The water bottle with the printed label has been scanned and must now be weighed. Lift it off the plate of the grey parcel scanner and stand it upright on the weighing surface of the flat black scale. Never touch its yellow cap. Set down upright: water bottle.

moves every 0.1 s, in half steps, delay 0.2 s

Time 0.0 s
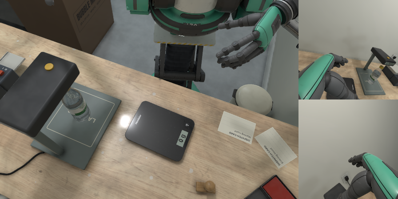C562 R438566347494546412405470490096t515488623i521606624m504606625r487607622l472604602e419605441 L549598347417554511520510597096t515512623i521394624m504394625r487393622l472396602e653638374

hold
L494502499
L489506498
L477514494
L459522490503502501500
L441532485
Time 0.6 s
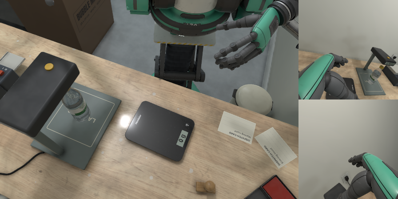C562 R438566347494546412405470490096t515488623i521606624m504606625r487607622l472604602e419605441 L547600346417554511520510597096t515512623i521394624m504394625r487393622l472396602e651638373

L428542480503500501500
L419546478503502501500
L415548479504502502500
L412550478
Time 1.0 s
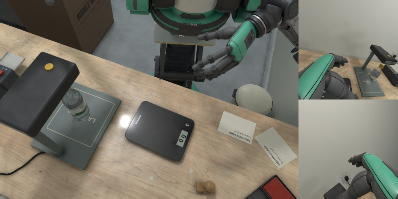C562 R438566347494546412405470490096t515488623i521606624m504606625r487607622l472604602e419605441 L532608343417554514522508597096t515512623i521394624m504394625r487393622l472396602e642641366

L412550478501500502500
L414550477503502501500
L414552477504502502500
L411552477
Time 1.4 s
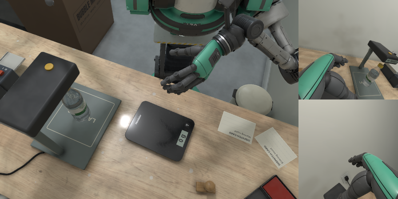C562 R438566347494546412405470490096t515488623i521606624m504606625r487607622l472604602e419605441 L513619338417553517523506597096t515512623i521394624m504394625r487393622l472396602e628646360

L412550478503500501500
L412550478504500502500e428524491
L412550478504500502500e427524497
L413552480504502502500e433512498
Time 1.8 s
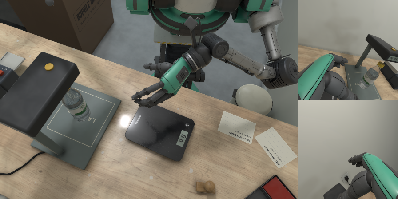C562 R437566347494546412405470490096t515488623i521606624m504606625r487607622l472604602e419605441 L493630333416551519525504597096t515512623i521394624m504394625r487393622l472396602e613650357

L413550480e441492492
L416550480503500501500e442490494
L420546483503500501500
L430540487501500502500
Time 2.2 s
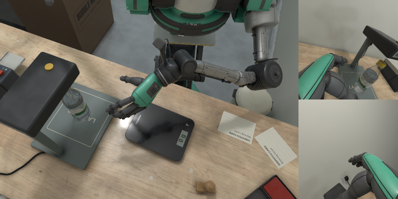C562 R437566347494546412405470490096t515488623i521606624m504606625r487607622l472604602e419605441 L474641329416550522526501596096t515512623i521394624m504394625r487393622l472396602e600650355

L445534492501500502500
L462524495
L476514497503498501500
L487508499
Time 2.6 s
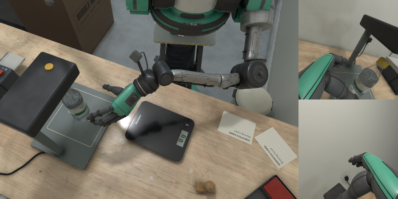C562 R437566347494546412405470490096t515488623i521606624m504606625r487607622l472604602e419605441 L462648328416550523527501596096t515512623i521394624m504394625r487393622l472396602e589651357

hold
hold
hold
hold
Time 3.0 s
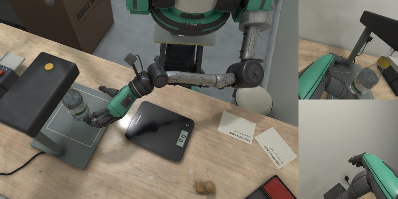C562 R437566347494546412405470490096t515488623i521606624m504606625r487607622l472604602e419605441 L460649327416549523526500596096t515512623i521394624m504394625r487393622l472396602e587651357

hold
L502498499
hold
L500498500
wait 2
L494502502
L485506503e492490496
L472514505e484480494
L460520506e473476497
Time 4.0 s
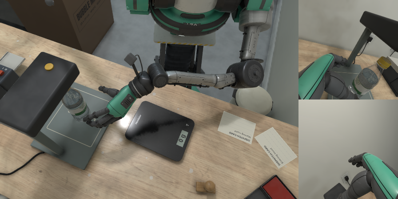C562 R438566347494546412405470490096t515488623i521606624m504606625r487607622l472604602e419605441 L459650328416549523526500596096t515512623i521394624m504394625r487393622l472396602e586650357

L450524508498502501500e463470499
L444526510t500498501i500502501m500503500r500503500l500502501e457466501
L444524510t500492501i500508501m500508500r500508500l500506503e452464504
L448522509t500489501i500511501m500512500r500512500l500508504e451464507
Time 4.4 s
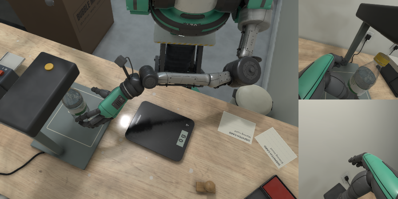C562 R437566347494546412405470490096t515488623i521606624m504606625r487607622l472604602e419605441 L450654329416549524528500596096t515512623i521394624m504394625r487393622l472396602e579644356

L455516509500498500500t500493500i500506500m500505500r500505500e458470510
L466510507t500495500i500504500m500505500r500505500l500504502e464484511
L477506506t500496500m500501500r500503500
L486504505t500490501i500506501m500504500
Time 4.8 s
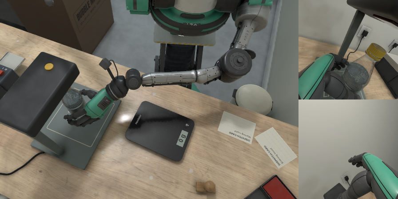C562 R437566347494546412405470490096t515488623i521606624m504606625r487607622l472604602e419605441 L439659331416549524527500596083t515502624i521404625m504403625r488403622l472403606e569638358

Lt500497500i500501500m500501500r500502500l500502501
Lt500501500m500501500l501500500
hold
Lt499500500i500501500m500503500r500503500l500501500
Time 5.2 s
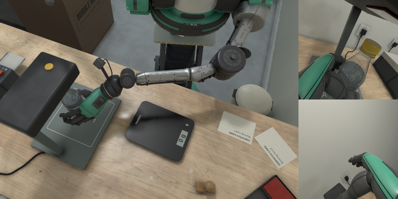C562 R438566347494546412405470490096t515488623i521606624m504606625r487607622l472604602e419605441 L436659332416549524527500596075t516497624i521408626m504406625r488406622l472405607e567638359

Lt499499500i500504500m500505500r500505500l500504502
L500498500m500505500r500505500l500503501
Li500504500m500505500r500505500l500505502
Li500504500m500505500r500505500l500508501
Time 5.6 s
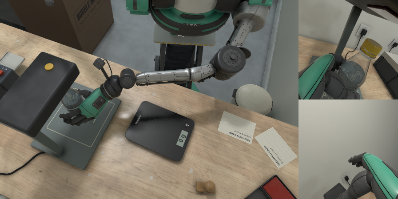C562 R437566347494546412405470490096t515488623i521606624m504606625r487607622l472604602e419605441 L436660332416549524527500596074t515499624i521409626m504410625r488410622l472407608e567638359

Li500504500m500505500r500505500
Li500504500m500505500r500505500
Li500504500m500505500r500505500l500504500
Li500505500m500505500r500505500l500505500
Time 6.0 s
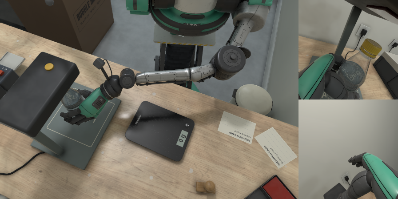C562 R437566347494546412405470490096t515488623i521606624m504606625r487607622l472604602e419605441 L436659332416549524527500596069t515499624i521414626m504415625r488416622l473416609e567638359

Li500504500m500505500r500505500l500505500
Li500505500m500505500r500505500l500504500
Li500505500m500505500r500505500l500505500
Li500505500m500505500r500505500l500505500
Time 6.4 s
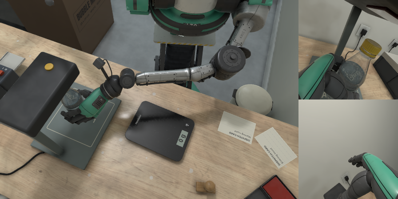C562 R437566347494546412405470490096t515488623i521606624m504606625r487607622l472604602e419605441 L436659332416549524527500596063t515499624i521419626m504421625r488422622l473421609e567638359

Li500505500m500505500r499500500l500505500
Li500505500m500505500r500499500l500505500
Lt500499500i500506500m500505500l500505500
Li500506500m499500500l500505500
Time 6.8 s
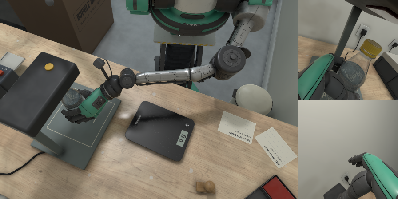C562 R437566347494546412405470490096t515488623i521606624m504606625r487607622l472604602e419605441 L436659332416549524527500596058t515500624i521425626m504427625r487424622l473427609e567638359

Li500506500m500499500l500505500
Li500506500l500500499
Li500506500l500499500
Lt500492501i500503499m500502499r500501500l500501500
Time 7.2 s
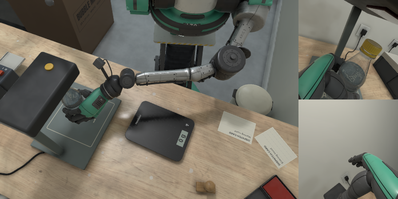C562 R437566347494546412405470490096t515488623i521606624m504606625r487607622l472604602e419605441 L436659332416549524527500596056t515500624i521432626m504428626r488424622l472431609e567638359

Lt500484501i500505498m500504499r500502500l500501500
L500500500t501477500i500509497m500506498
Lt501478500i499511497r500503499l501502500
Lt500481499m500507498r500503499
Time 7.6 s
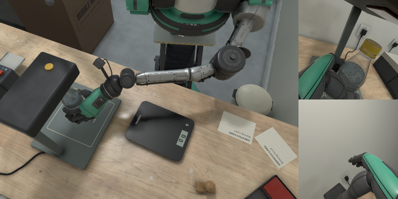C562 R438566347494546412405470490096t515488623i521606624m504606625r487607622l472604602e419605441 L436659332416549524527500596052t515497624i521432626m504428625r488425622l472431609e567638359

Lt499484499r500503499
Li500511497
Lr500502500l500503500
hold
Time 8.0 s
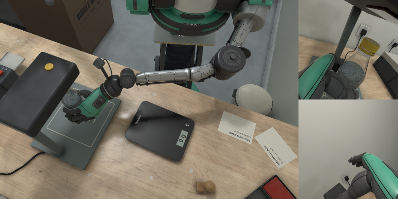C562 R437566347494546412405470490096t515488623i521606624m504606625r487607622l472604602e419605441 L436659332416549523527500596047t516494624i520433625m504430625r488426621l472431609e567638359

hold
L500494500
L504486499t498483500r500502500l501503499e505482494
L515476497e517472486
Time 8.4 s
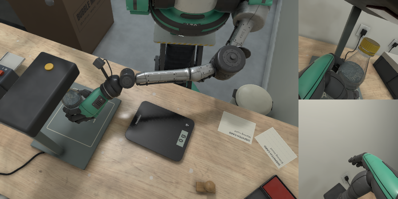C562 R437566347494546412405470490096t515488623i521606624m504606625r487607622l472604602e419605441 L436659332416549523527500596047t516494624i521434625m504430625r488427621l472432610e567638359

L531470496500498500500e532476480
L553474492500496500500e552488476
L570480488500496500500e569496474
L586484484500496500500e584500474
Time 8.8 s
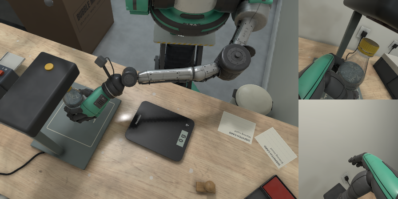C562 R437566347495546412405470490096t515488623i521606624m504606625r487607622l472604602e419605441 L441655331416549523526500597047t515494624i521434625m504430625r487427622l472432609e574634355

L598486483500496500500e594502478
L604484482500494500500e601498484
L606484480500494500500e601494491
L607486482500496500500e600502501
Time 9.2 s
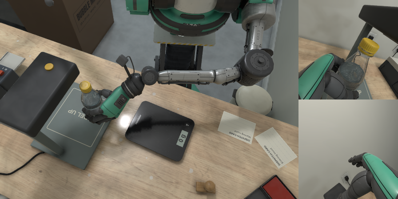C562 R437566347495546412405470490096t515488623i521606624m504606625r487607622l472604602e419605441 L460652327415549519522500598047t515494624i521434625m504430625r487427622l472432609e593634351

L607484482500496500500e601502508
L607488482502496499500
L606490480502496499500
L600490479500496500500
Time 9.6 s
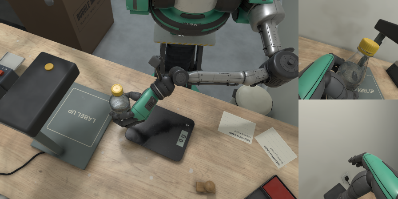C562 R437566347495546412405470490096t515488623i521606624m504606625r487607622l472604602e419605441 L482650323414549515517501598047t515494624i521434625m504430625r487427622l472432609e615634352

R501498502 L592496482500496500500
L579504487500496500500
L564514490500496500500
L543524492
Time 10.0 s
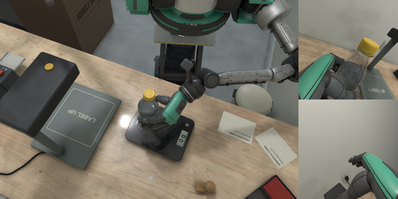C562 R438566347494546412405470490096t515488623i521606624m504606625r487607622l472604602e419605441 L503649318414549512514501599047t515494624i521434625m504430625r487427622l472432609e632633358

L525528495502498499500
L512524499
L503514501
hold
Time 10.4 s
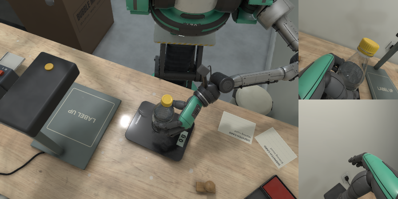C562 R438566347494546412405470490096t515488623i521606624m504606625r487607622l472604602e419605441 L511655317413549510512500599047t515494624i521434625m504430625r487427622l472432609e638636362

hold
L501498502
Lm500504499r500503499l502502500
hold
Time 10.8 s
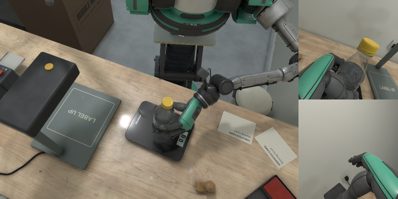C562 R438566347494546412405470490096t515488623i521606624m504606625r487607622l472604602e419605441 L511656317413549510512500599047t515494624i521434625m504430625r487427622l472432609e638636362

hold
hold
L499496503
hold
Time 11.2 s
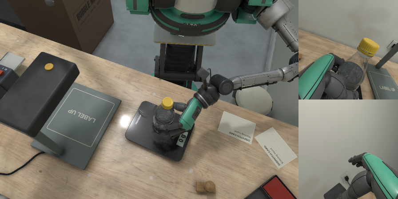C562 R438566347494546412405470490096t515488623i521606624m504606625r487607622l472604602e419605441 L512656317414549510512500599047t514494624i521434625m504430625r487427621l472432609e638636362

hold
hold
L501500502
L501506502
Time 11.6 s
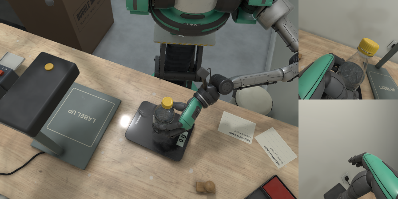C562 R438566347494546412405470490096t515488623i521606624m504606625r487607622l472604602e419605441 L511656317414549510512500599047t514494624i521434625m504430625r487427621l472432609e638636362

L500510500
L500508500
L501508502
L503512501e501502502
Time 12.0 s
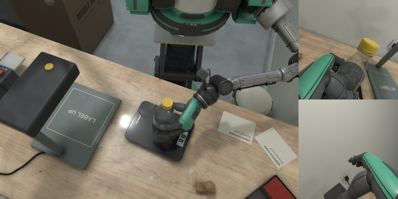C562 R438566347494546412405470490096t515488623i521606624m504606625r487607622l472604602e419605441 L511658317413549510512500599047t515494624i521434625m504430625r487427621l472432609e637637362

L502496499
hold
hold
hold
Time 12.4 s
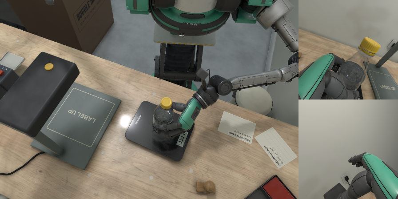C562 R438566347494546412405470490096t515488623i521606624m504606625r487607622l472604602e419605441 L512658317414549510512500599047t515494624i521434625m504430625r487427621l473432609e637637362

hold
hold
L500502500t499489500i499506499m501503500r501501500l500501500
Lt500498500i500501500m500501500r500501500
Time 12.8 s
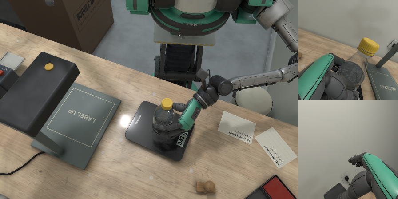C562 R438566347494546412405470490096t515488623i521606624m504606625r487607622l472604602e419605441 L511658317414549510512500599047t515494624i521434625m504430625r487427621l472432609e637637362

Lt500501500i500499500m500499500r500499500l500499500
Lt500501500i500499500m500498500r500499500l500498500
Lt500501500i500498499r500497500l500497500
Lt499501500i500498500m500497500r500497500l500497500
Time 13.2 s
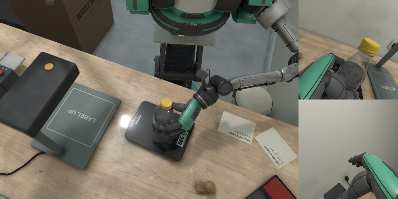C562 R438566347494546412405470490096t515488623i521606624m504606625r487607622l472604602e419605441 L511658317414549510512500599051t516497624i521432626m504429625r487426621l472431609e637637362

Lt499505500i500491500m500491500r500490500l500491500
Lt499510500i500477500m500482500r500485500l500481500
L504500499t499516498i500473500m500479500r500482500l499478498
L512498499t500515496i500475499m500479499r500481500l501480495
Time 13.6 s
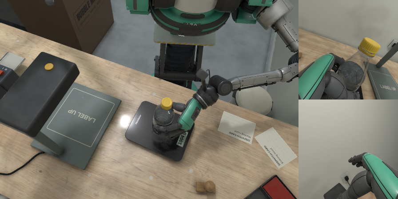C562 R438566347494546412405470490096t515488623i521606624m504606625r487607622l472604602e419605441 L511658317414549510512500599061t515501624i521426626m504423626r487420622l472425610e637637362

L522494500t500508497m500482499r500484500l501486494
L530490498t501500500i500493499r500489500l501490495
L541484496t500497502i500495499m500494500r500494500l499493496
L551480494
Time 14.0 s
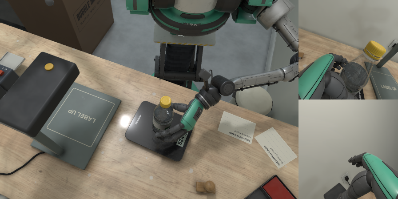C562 R438566347494546412405470490096t515488623i521606624m504606625r487607622l472604602e419605441 L515657317414549510512500599096t515516621i521398625m504397625r487397622l473401605e641636364

L561472494
L568466492
L563464493t500499500
L554466494
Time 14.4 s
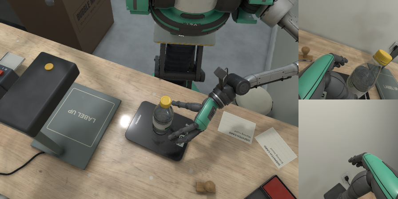C562 R438566347494546412405470490096t515488623i521606624m504606625r487607622l472604602e419605441 L527652315414549510511500599096t515513623i521394624m504393625r487393622l472399604e651629370

L538474495501500502500
L522482497
L510492500
L503498501
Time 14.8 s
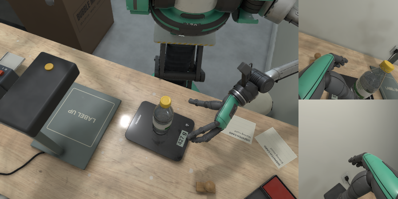C562 R438566347494546412405470490096t515488623i521606624m504606625r487607622l472604602e419605441 L537646314413549510511500599096t515512623i521394624m504393625r487393622l472399604e656624376

hold
hold
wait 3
L500502500
hold
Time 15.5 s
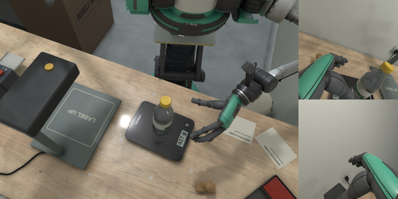C562 R438566347494546412405470490096t515488623i521606624m504606625r487607622l472604602e419605441 L538646314413549510511500599096t515512623i521394624m504393625r487393622l472399604e656624376

L500500500
hold
hold
Ll500497498
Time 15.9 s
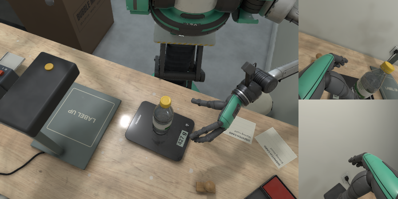C562 R438566347494546412405470490096t515488623i521606624m504606625r487607622l472604602e419605441 L538646314413549510511500599096t515512623i521394624m504393625r487393622l472399604e656624376

hold
hold
hold
hold
